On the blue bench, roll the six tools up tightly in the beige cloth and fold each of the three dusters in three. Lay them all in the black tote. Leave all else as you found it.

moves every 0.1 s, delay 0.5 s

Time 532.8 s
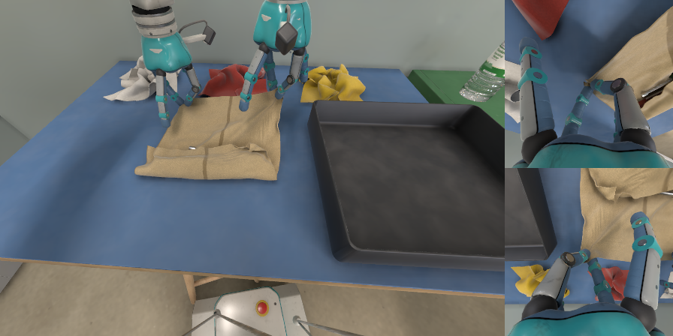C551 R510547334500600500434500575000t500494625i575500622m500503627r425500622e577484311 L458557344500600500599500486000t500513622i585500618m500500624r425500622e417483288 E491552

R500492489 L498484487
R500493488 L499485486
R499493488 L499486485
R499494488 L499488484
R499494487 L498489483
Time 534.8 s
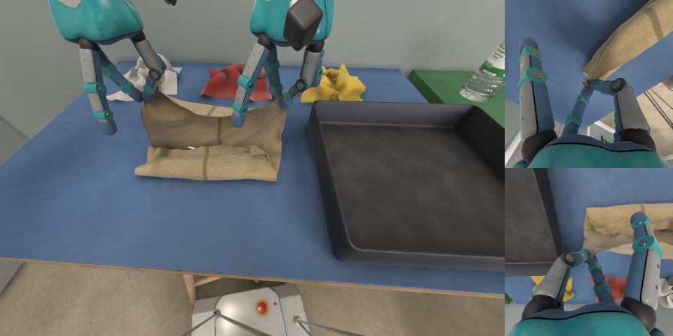C551 R512537311500600500435500576000t500494625i575500622m500503627r425500622e583481308 L458537315500600500599500489000t500513622i585500618m500500624r425500622e396471281 E491552

hold
hold
hold
R500498498 L499498498
R501498496 L498498496
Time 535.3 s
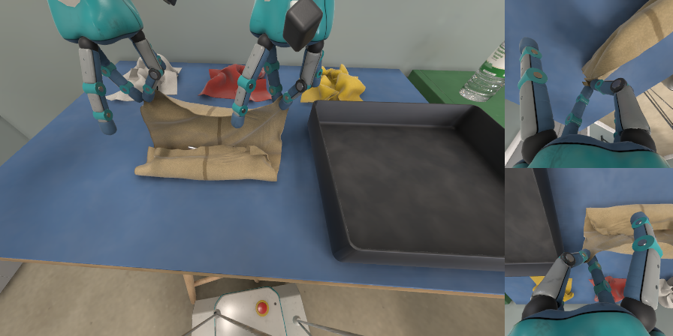C551 R509538313500600500434500575000t500494625i575500622m500503627r425500622e581482311 L456538317500600500600500490000t500513622i585500618m500500624r425500622e394472282 E491552

R501498493 L496498494
R502499492 L495498493
R502499492 L496498493
R502499492 L496498492
R501499492 L496499492
R501500492 L496499492
R500500493 L497500492
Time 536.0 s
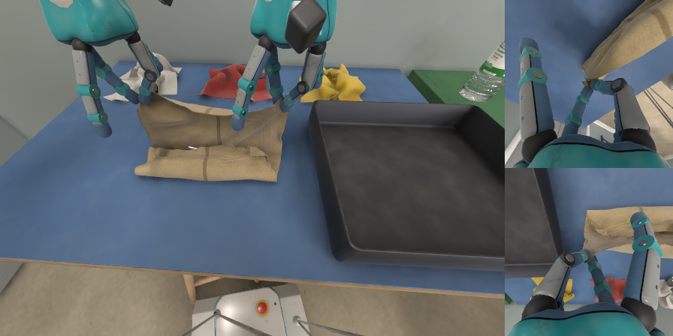C551 R509538311500600500434500575000t500494625i575500622m500503627r425500622e581482311 L454537315500600500600500490000t500513622i585500618m500500624r425500622e392472281 E491552

R500500494 L498500493
R501499494 L499500494
R501499495 L499499496
L499499497
hold
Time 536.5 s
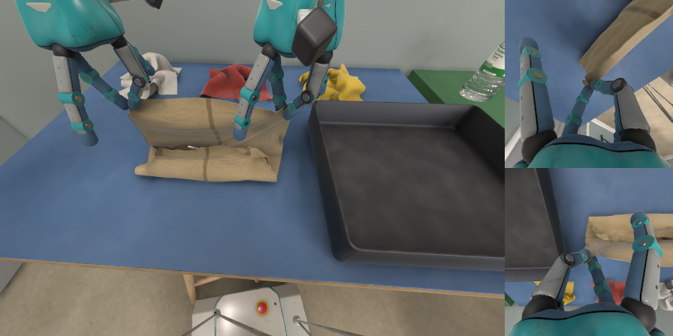C551 R512538305500600500435500576000t500494624i575500622m500504627r425500622e584482307 L455537310500600500599500489000t500513622i585500618m500500624r425500622e391471278 E491552

hold
hold
R500500497500499499500 L500499496
R500501493 L499500493
R500502490500498500500 L499502489
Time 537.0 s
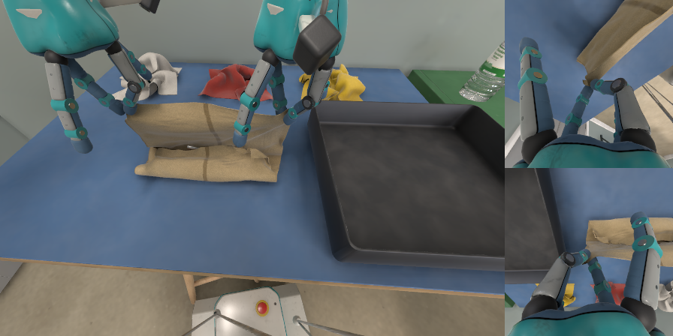C551 R512538303500600500435500576000t500494624i575500622m500504627r425500622e584483307 L454537308500600500599500489000t500513622i585500618m500500624r425500622e391471278 E491552

R500503487500497500500e499501500 L499503486
R499503486500497500500 L499503485
R499504487500498500500 L499504485
R499505487500498500500 L499506486
R499506488500497500500 L499507487
R499507489500497500500 L499507487
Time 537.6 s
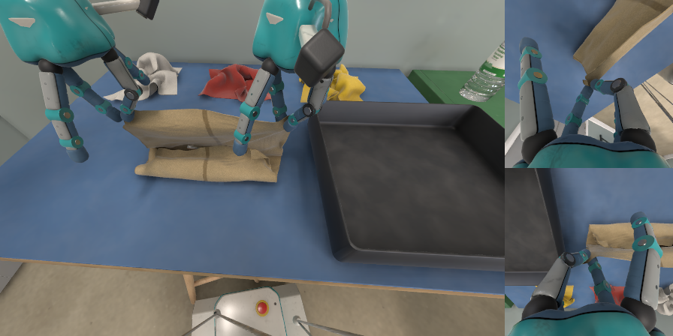C551 R510540302500600500432500573000t500494624i575500622m500504627r425500622e581484311 L451539306499600500600501490000t500513622i585500618m500500624r425500622e387472277 E491552

R499507488500497500500 L499508487
R500508489500497500500 L499509488500500499500
R499508490500497500500 L499510490
R499508491500497500500 L499509491
R500508493500497500500 L499508491
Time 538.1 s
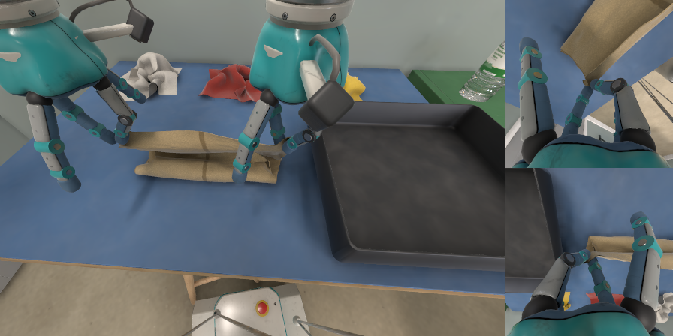C551 R511543293500600500429500571000t500494624i575500622m500504627r425500622e582486307 L453543297499600500599501489000t500513622i585500618m500500624r425500622e387474275 E491552

R500506494 L499506493
R500503495501499500500 L500504495
R500501497501499500500 L500502497
hold
hold
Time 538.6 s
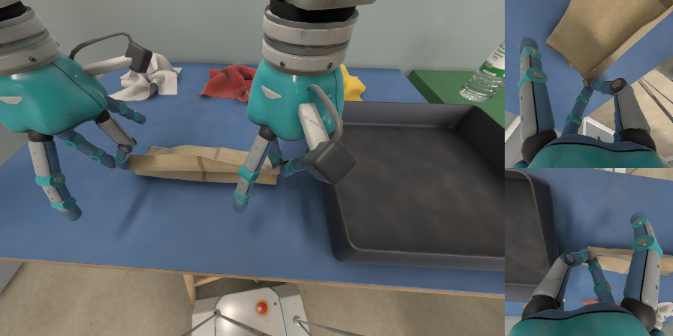C551 R511549288500600500425501566000t500494624i575500622m500504627r425500622e580490306 L453549291500600500599500489000t500513622i585500618m500500624r425500622e385478273 E491552

hold
R500501499 L500501499
R500504497 L500503498
R500507495 L499506496
R500509495 L499508495
R499510495 L499509495
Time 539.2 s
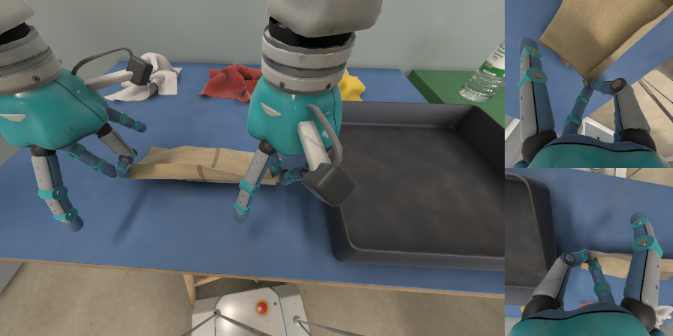C551 R511550287500600500424500565000t500494624i575500622m500504627r425500622e580491305 L453550290500600500599500489000t500513622i585500618m500500624r425500622e385479272 E491552

R499511496 L500510496500501500500
R500511497 L500510497500502500500
R500511497 L499510498500503500500
R500511498 L499510498500504500500
R500511500 L499510499500504500500
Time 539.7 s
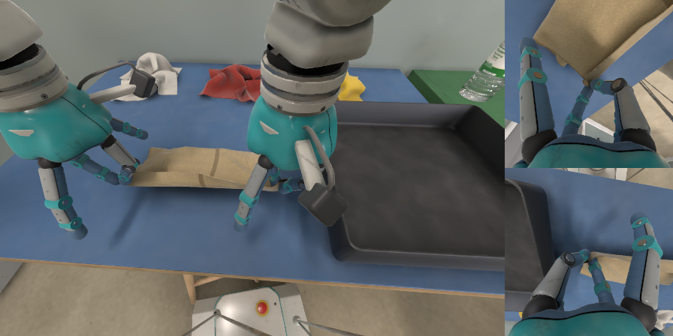C551 R510554285500600500424500565000t500494624i575500622m500504627r425500622e579494304 L452554289500600500599500489000t500513622i585500618m500500624r425500622e385482271 E491552

R500510500 L500509500500503500500
R500509501 L501508501500503500500
R500507501 L500506501
R500504500 L500503500501502500500
L500501500
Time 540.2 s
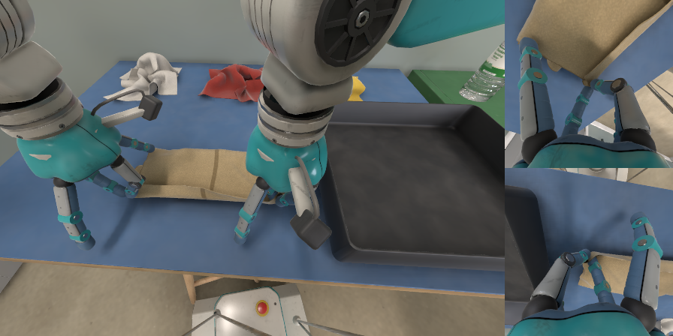C551 R510562285500600500424500565000t500494624i575500622m500504627r425500622e579498303 L452561288500600500598500482000t500513622i585500618m500500624r425500622e386485271 E491552

hold
L500499499
hold
hold
hold
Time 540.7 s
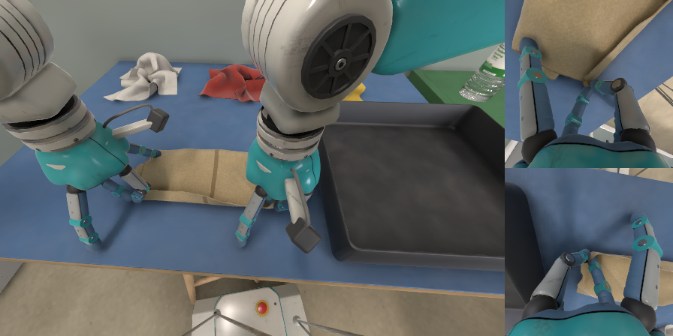C551 R510565285500600500424500565000t500494624i575500622m500504627r425500622e579499302 L452564289500600500598500479000t500513622i585500617m500500624r425500622e386487271 E491552

Rt500516490 Lt500489494
Rt500510493i505500498m500484489r495500497 Lt500493496i502500498m500511491r495500497
Rt500497497i512500494m500501495r486500492 Lt500501499i508500494m500494497r488500494
Rt500488499i516500491m500515498r486500492 Lt500507501m500482499r484500491
Rt500486500m500516497r488500492 Lt500508502i508500494m500480500r486500491
Rt500489501i508500494m500515498r491500493 Lt500506502i505500496m500484502
Rt500496500i506500495m500507499r493500494 Li504500496r496500496
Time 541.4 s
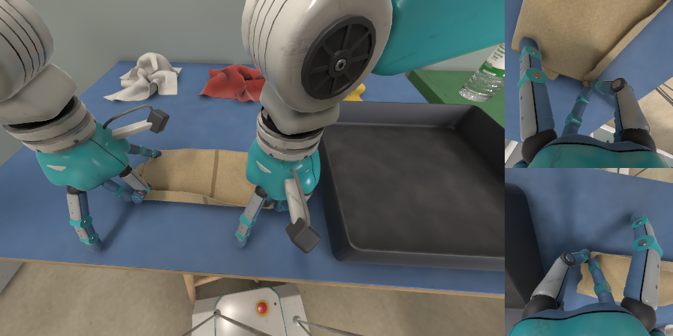C551 R510565285500600500424500565000t500494624i578500621m500504626r423500621e579499302 L452564289500600500598500479000t500512622i586500617m500499623r423500621e386487271 E491552

Ri505500496r496500497 Lr496500497
Rm500500501 Lr497500497
Rr499500499 Li503500497
Rr499500499 Li503500497
Lr498500498
